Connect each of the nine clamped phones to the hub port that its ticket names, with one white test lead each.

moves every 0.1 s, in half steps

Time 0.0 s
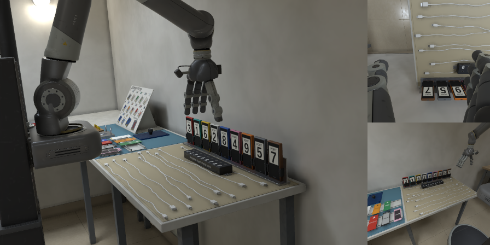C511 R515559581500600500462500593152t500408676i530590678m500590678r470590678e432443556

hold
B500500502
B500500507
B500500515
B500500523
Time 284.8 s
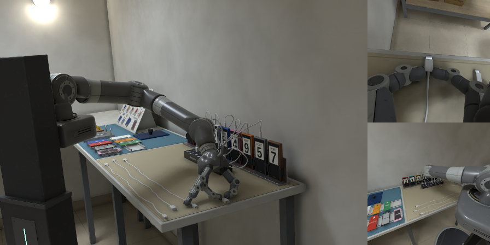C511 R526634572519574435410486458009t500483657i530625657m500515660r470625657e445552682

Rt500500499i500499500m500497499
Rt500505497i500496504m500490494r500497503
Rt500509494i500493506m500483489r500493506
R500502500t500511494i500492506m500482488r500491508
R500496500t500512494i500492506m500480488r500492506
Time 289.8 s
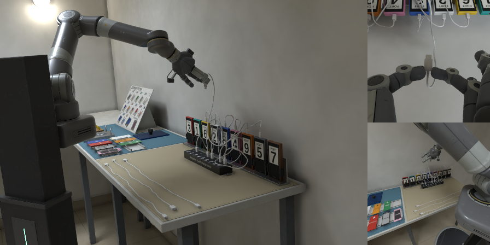C511 R520548684565565539456491589008t500483659i530594676m500514660r470594676e384474685

R486632507500500500500e522552539
R486632503e526560541
R488634501e530570542
R490632501e534578540
R490632501e534586538
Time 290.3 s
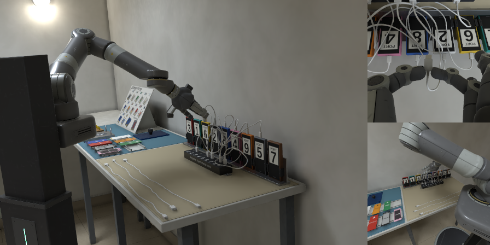C511 R517585685565565538456491590008t500483659i530594676m500514660r470594676e392492696

R490630499e532590534
R492620498e529586528
R494602500e525576519
R496576498e517560513
R496556498e512544509
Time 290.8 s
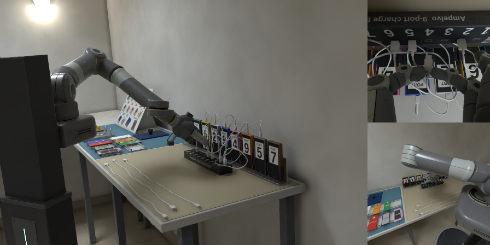C511 R515612684565565538456491589008t500483659i530594676m500514660r470594676e399514702

R496536500m500478486e508528504
R498522500t500512493i500498501m500482490r500498501e504516502
R498512500t500508495i500497501m500487493r500497501e500508502
R500502500i500498501m500488494r500498501
Ri500501500r500499500
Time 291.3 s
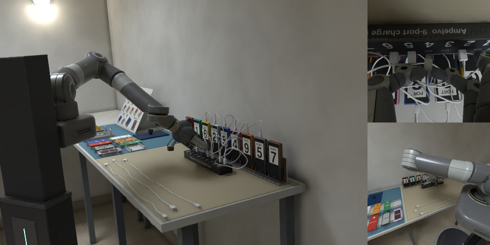C511 R515617685565565538456491589008t500482659i530592677m500514660r470593677e400519703

Rr500501500
hold
hold
hold
hold
hold
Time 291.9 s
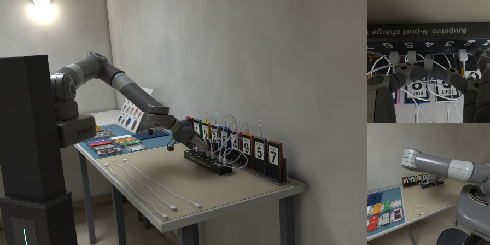C511 R515617685565566538456491589008t500483658i530594677m500514661r470594677e400519703

R500504500
R502508502500498500500
R502510502
R500508500t500507496m500489494
R500506498
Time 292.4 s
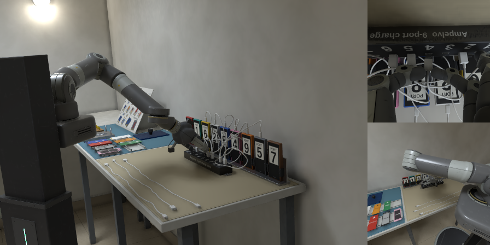C511 R515619685565565539456491589008t500483658i530594677m500514661r470594677e401520703

R500506498502500502500
hold
R500502500
Rm500488494
Rm500489494
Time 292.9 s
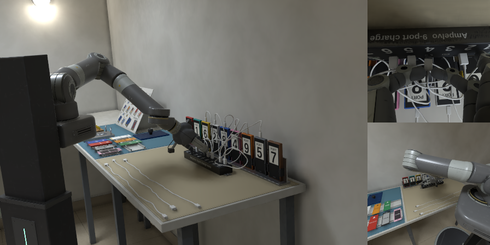C511 R515619685564566539456490589008t500482658i530594677m500514661r470594677e402520703

R500502500500498500500
Rm500490495
R500502502500498500500
R500502502496498506500t500508496m500488494r500500499
R500502502491498514500t500509495i500501499m500486492
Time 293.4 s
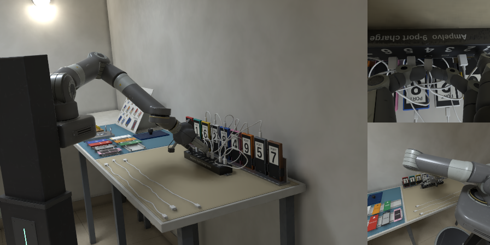C511 R515620685562568539454490589008t500483658i530594677m500514661r470594676e402519703

R502500502487500519500t500508496i500500499m500488494
R502500502483500523500t500509495m500486492e511468491
R502500504479500525500t500510495m500485492
R502500504479500527500t500511494m500483490
R502500504479500527500t500512493m500481489
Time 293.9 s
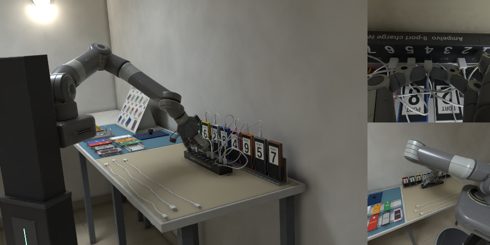C511 R515620685544586526456495590008t500483659i530594676m500514661r470594676e406510700

R502500504479500527500
R502500504479500525500
R502500506479500525500e520508497
R502500506479500527500
R502502504479500527500
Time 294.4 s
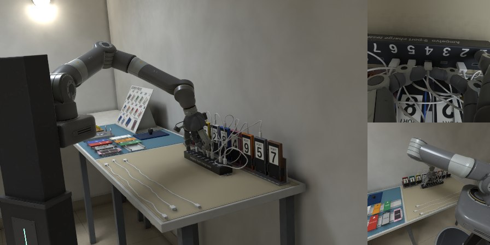C511 R515619686524597510456502590008t500482659i530594676m500514661r470594676e412508698

R502502504481500527500
R502502502485500527500
R502502502491500518500
hold
hold
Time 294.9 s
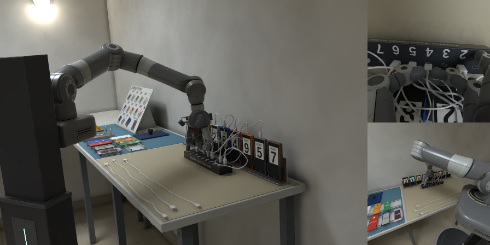C511 R515619686507600498456504590008t500482659i530594676m500514660r470594676e420511695

R500508500t500515491i500501500m500478486r500501500
R500512500t500517489m500474483
R498516502502500502500t500518489r500500501
R496520502m500474483
R496522502502500502500
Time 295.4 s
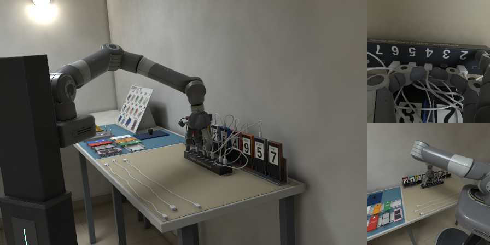C511 R515620686507600499456504590008t500482659i530595676m500514660r470595676e421511695

R496526502504500502500
R498528502504500504500
R498528502
R500528504
R502526506
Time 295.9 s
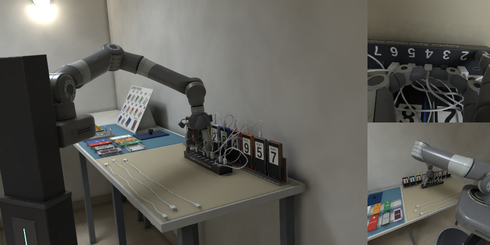C511 R515621686507600500456503590008t500483659i530595676m500514660r470595676e421511695

R500522504
R500518504
R498512504
R498508502
R498508502
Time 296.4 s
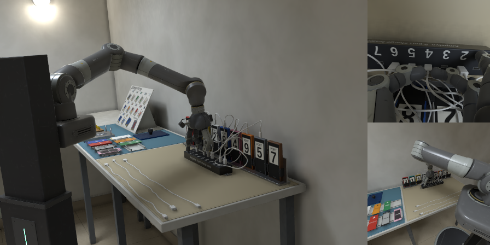C511 R515621686506600500456503590008t500483659i530595676m500514661r470595676e421511695

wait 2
R498504502t500517490i500502499m500476484r500502499
R498502502t500509494i500513493m500486491r500514492
R498496502t500501498i500521488m500499498r500522487
R498488502t500498498i500523486m500504499
R500478502t500497499i500518487m500505499r500516489
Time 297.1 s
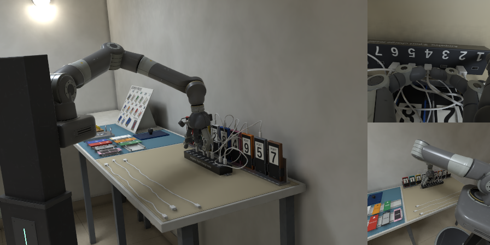C511 R514620686505600500456502590007t500482658i530614665m500513659r470614666e421510695

R500466502i500511491r500511491
R498452500t500497500i500504496
R498440500t500499500i500505496
R498428500
R498418500t500501500i500503497
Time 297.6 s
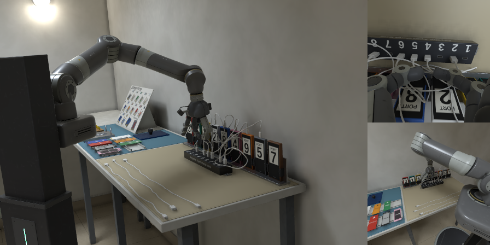C511 R514605686505600501456502590016t500479658i530624658m500518660r470624657e418501693

R498412500m500499500e483458487
R498410498e485458485
R492424496e483462487
R486442493
R486464493
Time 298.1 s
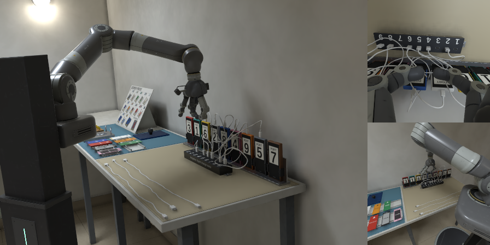C511 R512584685506600501456502590014t500480657i530625657m500518660r470625657e413489689

R488482495
R494494498
hold
hold
R485496475
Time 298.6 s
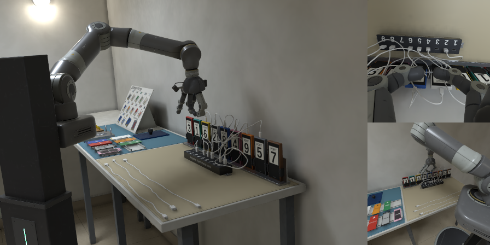C511 R511581684505600501456502590014t500480657i530625657m500518660r470625657e411488689

R473494446
R469502412502496498500
R472514386502490496500
R478524379500480492500e498490494
R484528381497468488500
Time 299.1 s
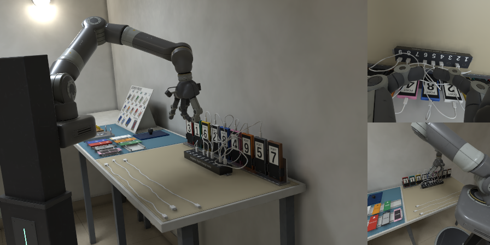C511 R503583660509600503449502586014t500480657i530625657m500518660r470625657e408482686

R486532385491462485500
R488532385487458485500
R490532391481458489500e520524509
R493532402474460493500
R497530414470460498500
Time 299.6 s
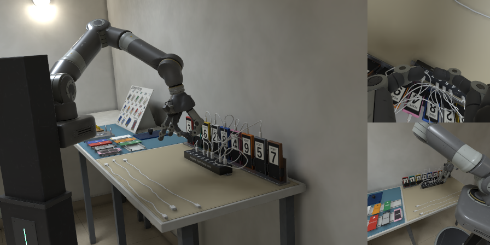C511 R500592629519598495421519559014t500480657i530625657m500517660r470625657e414486687

R496528422470462502500
R498528430468462504500
R497526436468464506500
R499524442468464508500e511566527
R499524444467466510500
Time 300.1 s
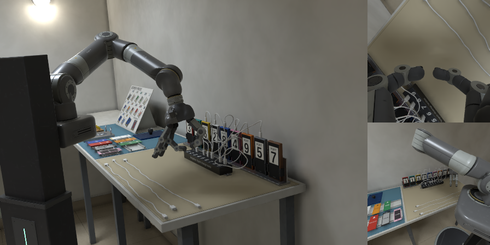C511 R499600609520594474405525520014t500480657i530625657m500517660r470625657e419500692

R499524448467466510500
R499524450467466512500
R499524452469466514500
R498524454469466514500
R498524454469466514500
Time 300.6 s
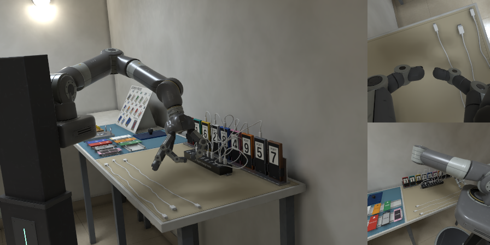C511 R499606595520586453403513481014t500480657i530625657m500517660r470625657e421517697

R498524456469466516500
R499528452471466516500e500576508
R499532448471468516500
R497540440477474513500
R497548436486482507500
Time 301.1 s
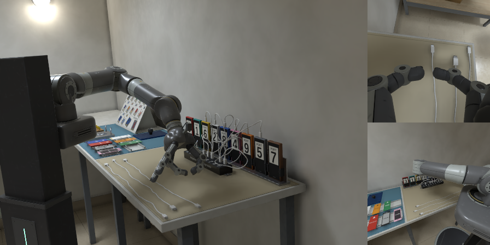C511 R498613582524576440412491454014t500480657i530625657m500517660r470625657e423536698

R499548448492492504500
R499538472
R499522490
hold
R500502500
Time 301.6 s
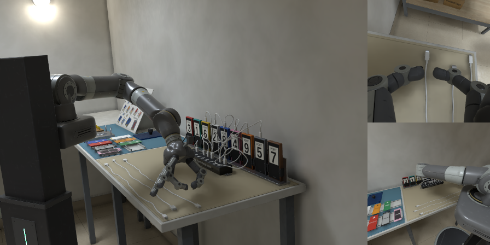C511 R498623572525573437415486450014t500480657i530625657m500517660r470625657e428543695

hold
R500500500
R502504494
R507512486
R513526475
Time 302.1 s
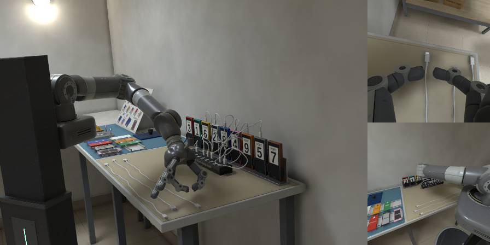C511 R499625570525573437415486450014t500480657i530625657m500517660r470625657e430544694

R518540463
R514540469e527538477
R507530482
R502518494500498500500
R500512498
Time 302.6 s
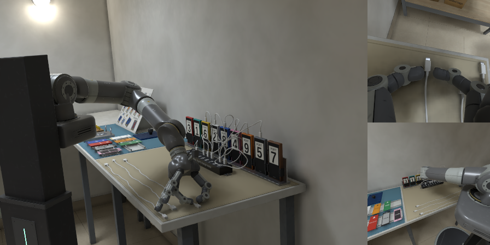C511 R501633564525574437415486449014t500480657i530625657m500517660r470625657e436552689

R500508500
R500504500
R500504500
Rt500499501
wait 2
Rt500503501m500495500
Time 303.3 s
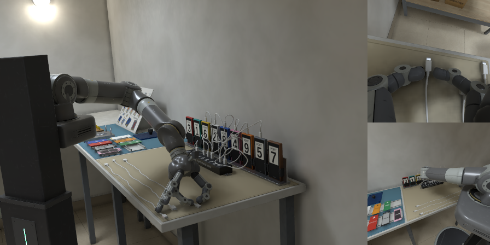C511 R502634564526574437415486449013t500481657i530625657m500517660r470625657e436552689

Rt500504501
hold
Rt500504501m500495500
Rm500495500
Rt500500499m500497499r500499501
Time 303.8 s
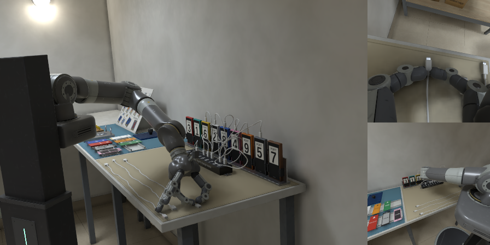C511 R502634565526574437415486449005t500485658i530625657m500513661r470625657e436552689

Rt500505497i500495504m500489494r500496504
Rt500510494i500493506m500483489r500493506
R498502500t500512494i500493506m500480488r500492507
R500498500i500492506r500489509
R502490500t500512493i500492506r500489508
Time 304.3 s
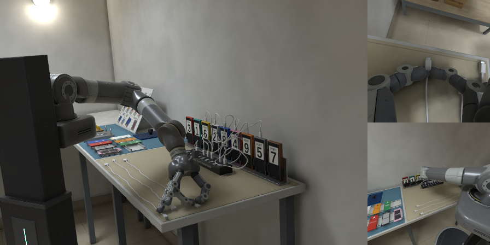C511 R501633564525574437415485449004t500484659i530616664m500511661r470618663e436552689

R502480500i500492506r500490508
R500472500t500513492i500492505m500480488r500492506
R500464500i500492505m500481489r500493505
R500466500t500509495i500492505m500487492r500496503
R500482500t500507496i500492505m500490494r500498501
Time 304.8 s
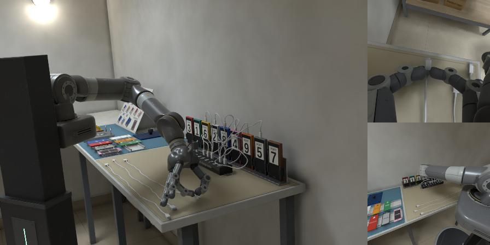C511 R502625564525574437415486449004t500484659i530604672m500511661r470607671e436547690

R500494500i500492504
Ri500496502r500502499
Ri500497501
R500492500i500497501
R500474502
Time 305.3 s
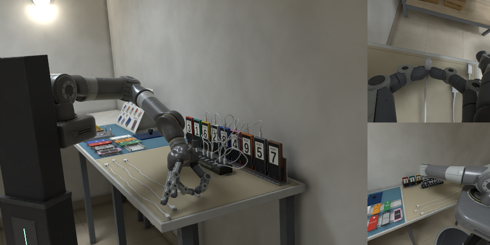C511 R502624564525574437415486449004t500484659i530597676m500511661r470606672e436546690

R500452506
R499430516e485458511
R500412530e471454518
R503398550t500508495m500488493
R504392566t500510494m500486491
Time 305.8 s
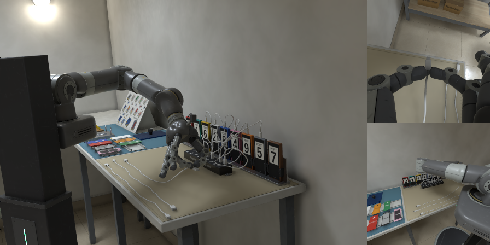C511 R502601573526574438415486449004t500484659i530595676m500511661r470606672e429534695

R504396580500502500500t500511493m500484490e428460532
R505406592502504500500t500512493m500482489e426466528
R507414600508508496500t500513492m500480488e433458520
R506420604516514495500t500514492m500480487e449450509
R506426604526522491500t500514491e464436500
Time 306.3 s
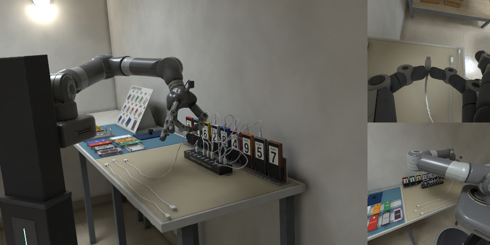C511 R503578597524577441412492453004t500484659i530595676m500511661r470606672e411521701

R506434604533526490500e472426493
R506442604537528488500
R506448604537530488500
R506452606537530488500
R508456607539530488500
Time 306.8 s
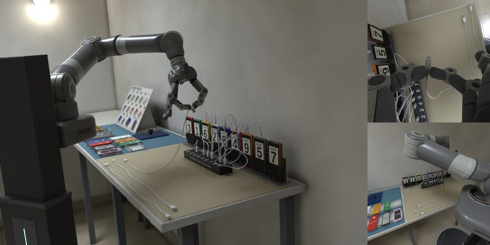C511 R505561629522591465403517483004t500484659i530595676m500511661r470606672e402502698

R506460610539530488500
R506462610539530488500e471450482
R506468612539528486500
R506472614539528486500
R504476614539528488500
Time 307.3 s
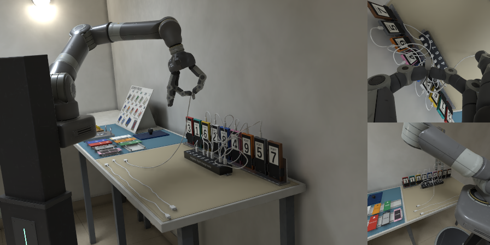C511 R507552660528596491406529519004t500484659i530595676m500511661r470606672e393489694

R504480614539528488500
R506486618539530486500
R504490616537530486500e462500500
R502494616537528488500e462508504
R504500616539528486500e462512506
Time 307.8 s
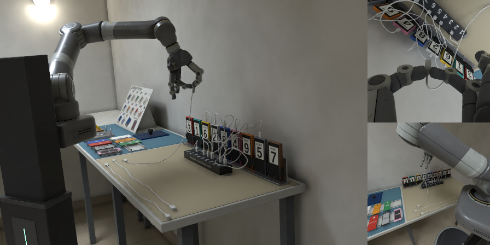C511 R508549692540590514420527554004t500484659i530595676m500511661r470606672e383486693

R504508616539528486500e459520510
R502516616537528486500e459530514
R504524614537528486500e459542518
R504534614539528486500e461552522
R502548612537528486500
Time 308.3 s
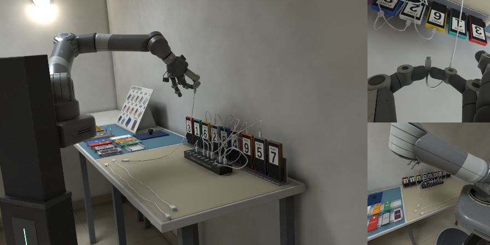C511 R510554720556578528440514579004t500484659i530595676m500511661r470606672e373495697

R502566608533526486500
R501586598527520487500
R502598580521514491500e491588524
R503596554e497576518
R502586530504502498500e503558512
